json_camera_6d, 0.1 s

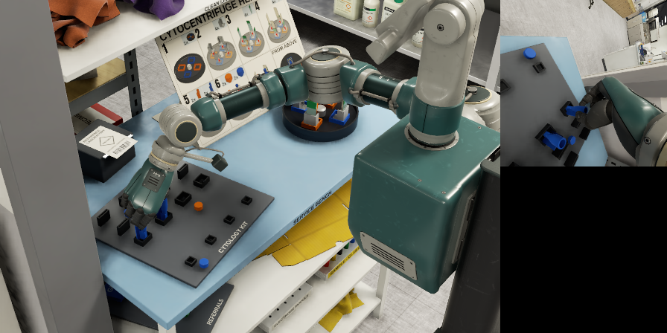R -218 110 1496, -33 57 75, -31 69 -66, 3, tips 15 32 124, 16 58 126, 6 43 71, -10 40 63, -21 40 56. Base. Camera 1113, 0 -77 -64
{"arm": {"position": [-0.218, 0.110, 1.496], "rotation": [0.894, 0.446, 0.047, -0.308, 0.687, -0.658], "gripper": 0.003, "thumb": [0.015, 0.032, 0.124], "index": [0.016, 0.058, 0.126], "middle": [0.006, 0.043, 0.071], "ring": [-0.010, 0.040, 0.063], "little": [-0.021, 0.040, 0.056]}, "base": [0.000, 0.000, 0.000]}

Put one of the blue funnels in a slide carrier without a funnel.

{"arm": {"position": [-0.217, 0.091, 1.481], "rotation": [0.890, 0.453, 0.040, -0.320, 0.687, -0.652], "gripper": 0.000, "thumb": [0.016, 0.042, 0.122], "index": [0.018, 0.048, 0.122], "middle": [0.006, 0.043, 0.068], "ring": [-0.010, 0.040, 0.061], "little": [-0.021, 0.040, 0.054]}, "base": [0.000, 0.000, 0.000]}
